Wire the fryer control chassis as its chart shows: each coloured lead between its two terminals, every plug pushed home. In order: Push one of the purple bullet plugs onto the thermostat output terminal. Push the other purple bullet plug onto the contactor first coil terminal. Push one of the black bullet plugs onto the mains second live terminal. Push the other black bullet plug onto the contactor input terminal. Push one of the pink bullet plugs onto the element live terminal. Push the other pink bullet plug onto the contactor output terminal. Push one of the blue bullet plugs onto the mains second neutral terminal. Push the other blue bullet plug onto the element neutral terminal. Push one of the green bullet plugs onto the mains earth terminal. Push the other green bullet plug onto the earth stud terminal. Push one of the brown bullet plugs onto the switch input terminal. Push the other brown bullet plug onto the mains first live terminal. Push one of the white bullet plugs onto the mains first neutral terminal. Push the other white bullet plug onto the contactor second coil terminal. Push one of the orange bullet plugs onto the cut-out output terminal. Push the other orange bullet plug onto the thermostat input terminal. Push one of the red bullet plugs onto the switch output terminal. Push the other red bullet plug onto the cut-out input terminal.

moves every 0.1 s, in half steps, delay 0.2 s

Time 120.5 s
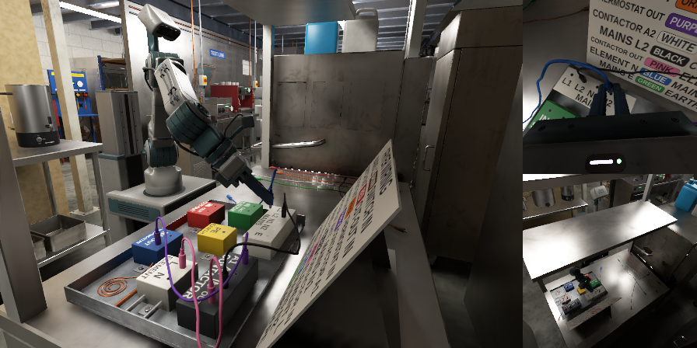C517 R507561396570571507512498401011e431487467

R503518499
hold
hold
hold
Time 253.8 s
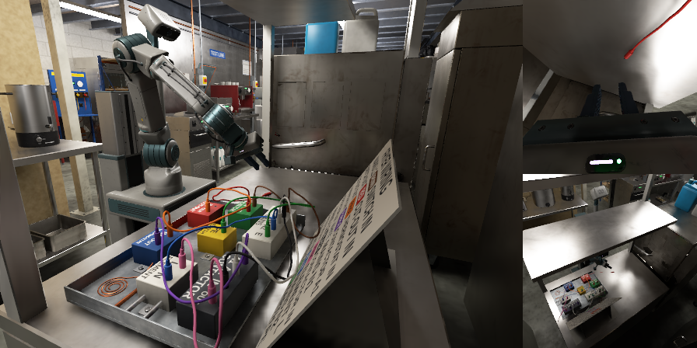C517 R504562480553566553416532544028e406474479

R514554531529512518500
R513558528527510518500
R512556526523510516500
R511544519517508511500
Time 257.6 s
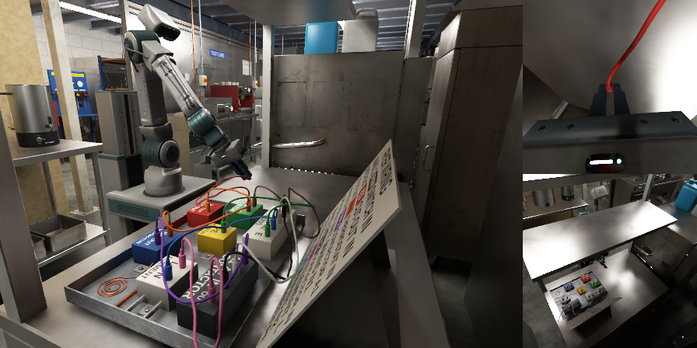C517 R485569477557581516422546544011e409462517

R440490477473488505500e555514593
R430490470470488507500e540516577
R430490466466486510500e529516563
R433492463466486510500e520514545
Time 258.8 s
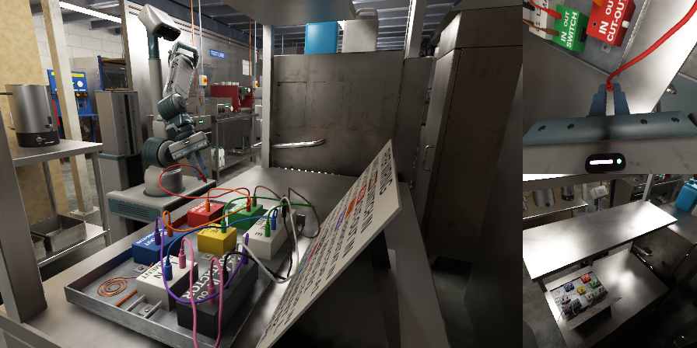C517 R458563452537588472407535487011e426467544

R528496433471488519500
R537498433472488520500e520500459
R541506438474488521500e539506461
R540514446477488520500e550512466
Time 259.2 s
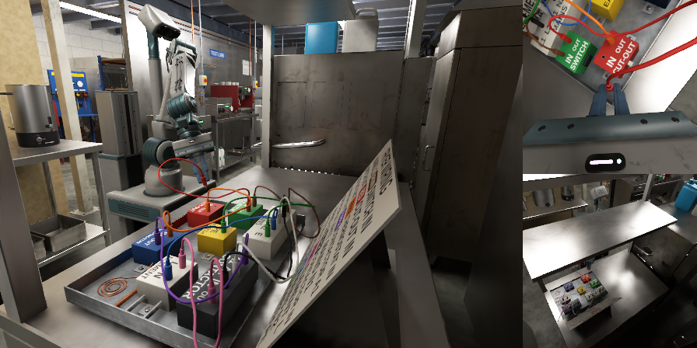C517 R463562438528586457406517472011e427466536

R530520461481492515500e545512475
R517522479488494512500
R508516493493496505500
R501508498
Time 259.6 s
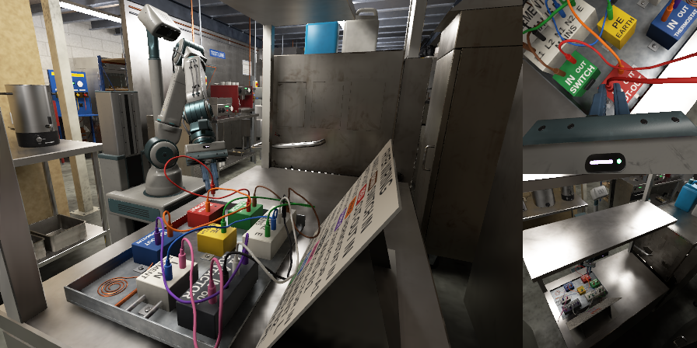C517 R469565430522582447406502465011e436468530

hold
hold
hold
R499508502
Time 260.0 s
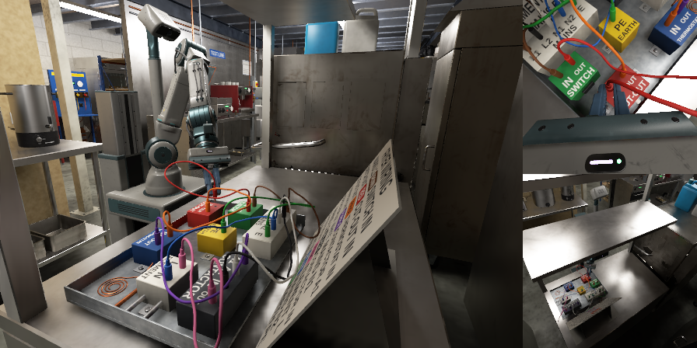C517 R470567429521581446407500464011e436468530

R499514502
R500516500
R498514499
R500514500
R500512500
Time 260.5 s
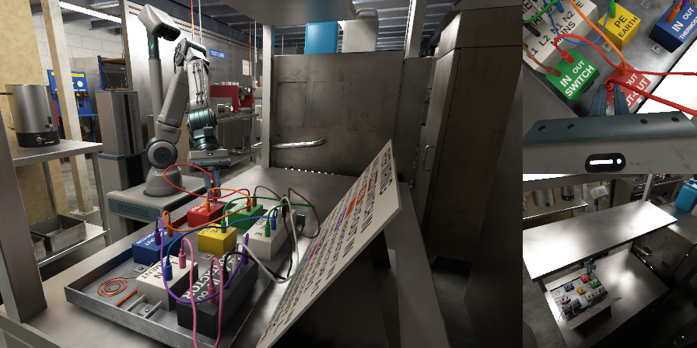C517 R470569429521581446407500464011e436468527

hold
hold
R500504500
R500496500
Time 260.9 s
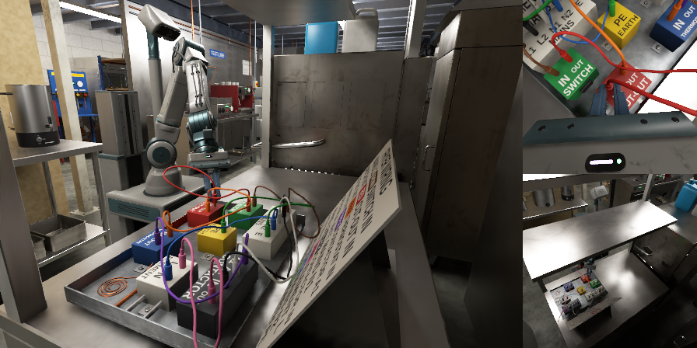C517 R470570429522581445407501464011e435468526

R501496498
R502496496
R502502496
R501508498
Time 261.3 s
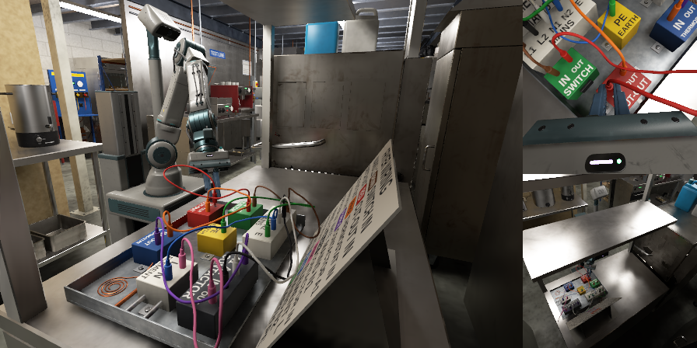C517 R470570429521581446407500464011e436468527

R500512500
R499514502
hold
hold
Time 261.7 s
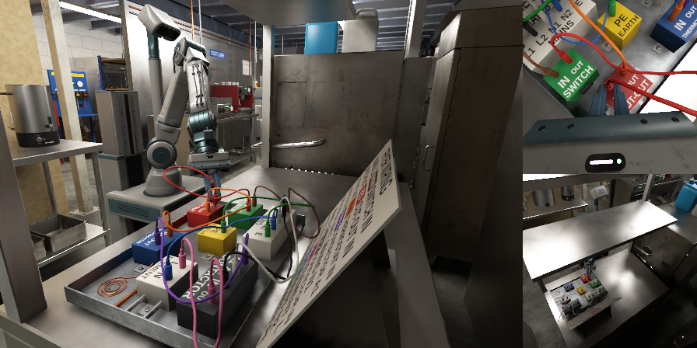C517 R470571429522581445407501464011e436468525

hold
R499518502
R499526502
R500524500504500502500
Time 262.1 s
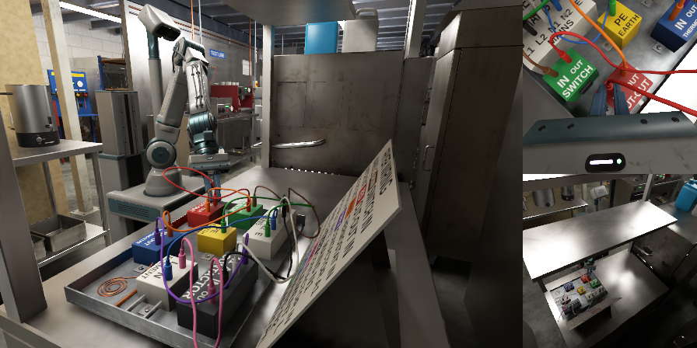C517 R470571429522581445407501464011e435468524

R499516502
hold
hold
R499510502502500501500
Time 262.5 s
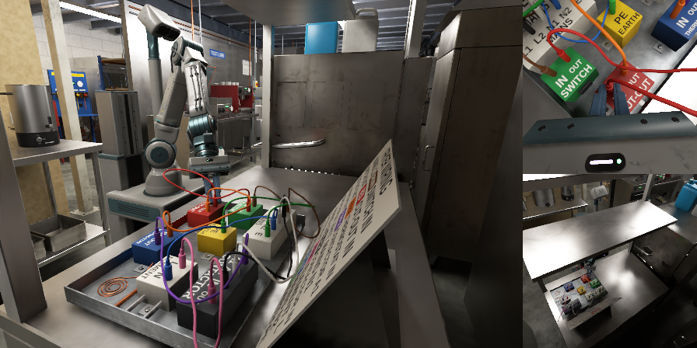C517 R470572429522580445407501464011e435467523

R500504500500500500510
hold
R500502500
hold
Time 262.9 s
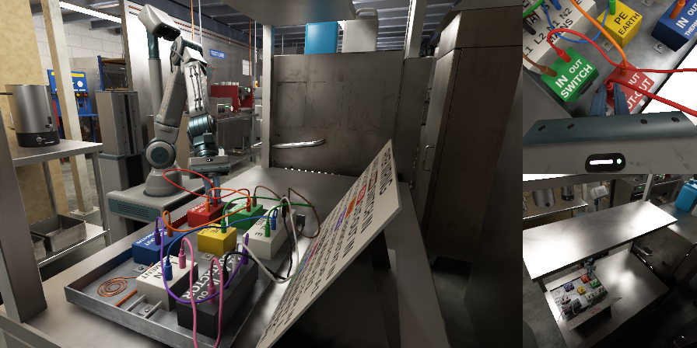C517 R470573429522580444407501464021e434467523

R499496502
R497480512
R490462524
R490448531500498500500
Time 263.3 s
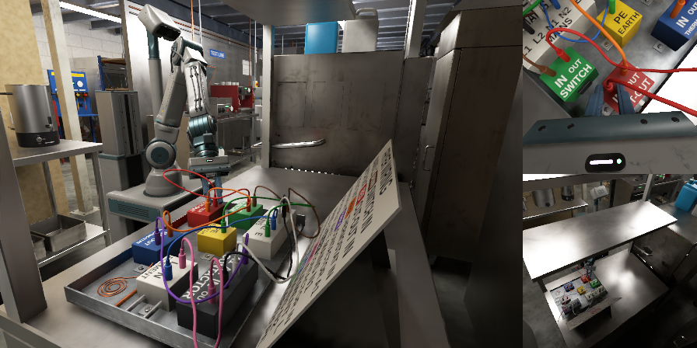C517 R470571429522580445407501464021e434467525

R488442530500496500500e492504576
R489438528500496500500e496510581
R490422531498490499500e482510578
R489406528499484497500
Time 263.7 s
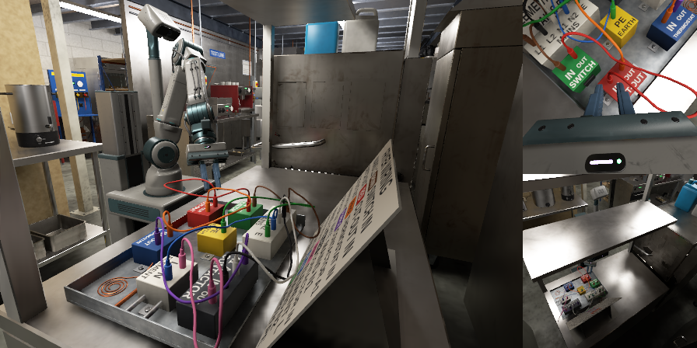C517 R467560436523580445408501462021e432468541

R485414504501476498500
R484438474501468498540
R486472442499464497540
R488494428497462496538
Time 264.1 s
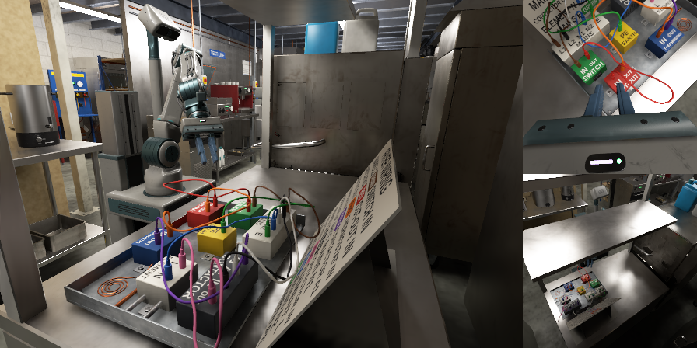C517 R465544438532580449414502449021e423467547

R490500424495462496500
R490492429494462495500
R491492431493462492500
R493498428493464492500
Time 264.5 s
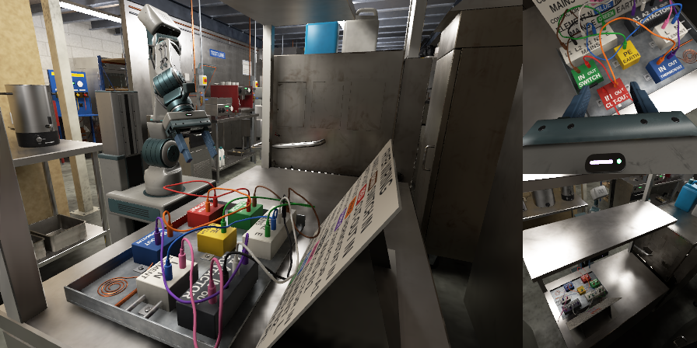C517 R462542424547578458431503427064e409462524

R491504427492466494500
R489504432492470494500e453518408
R487504449494480495500
R484502464495490496500
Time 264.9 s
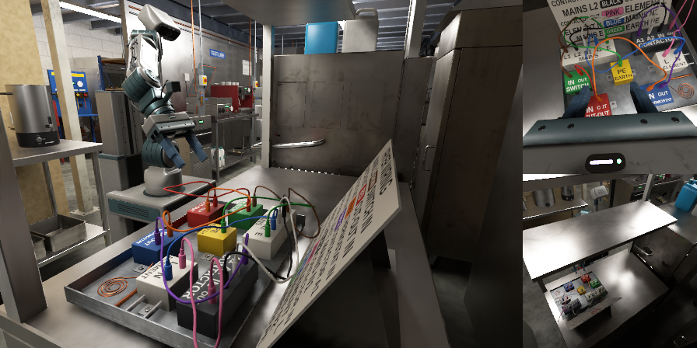C517 R460542407562573470455501411064e400465503

R493500483
hold
R500500500500500500500
hold
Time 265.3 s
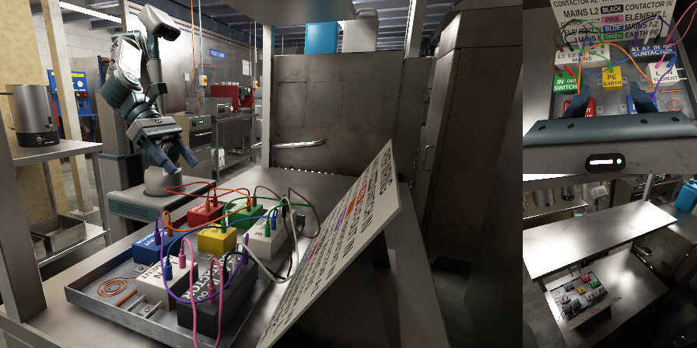C517 R458542402565571472460500409064e396466497

hold
hold
hold
hold
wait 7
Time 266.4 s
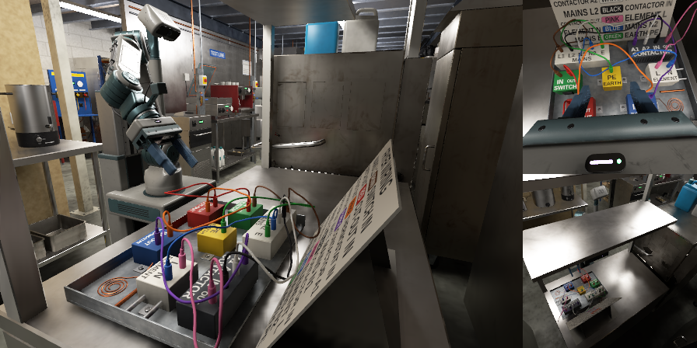C517 R458542402565571471459500409064e396466497

hold
hold
hold
hold
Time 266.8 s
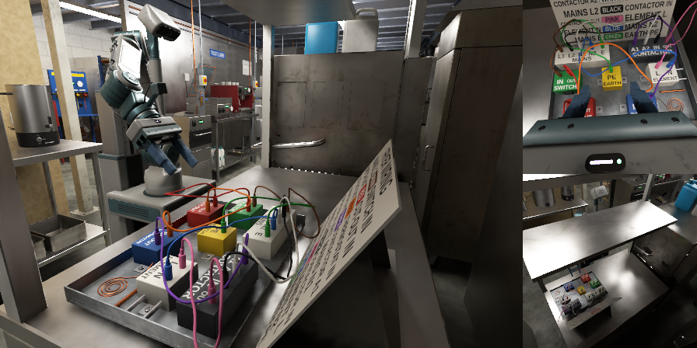C517 R458542402565571471459500409064e396466497

done
